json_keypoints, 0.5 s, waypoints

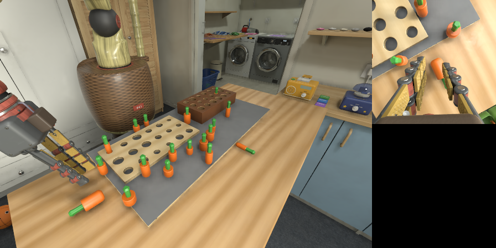R 564 -353 111, 14 31 -94, 92 -40 1, 29. Camera 933 -354 419, -61 57 -55, 69 72 -2
{"arm": {"points": [546.7, -389.7, 224.2, 541.2, -343.0, 111.1, 586.0, -362.7, 111.4]}}

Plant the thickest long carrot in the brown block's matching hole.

{"arm": {"points": [569.8, -474.6, 185.7, 550.5, -416.5, 79.6, 599.3, -420.1, 80.0]}}
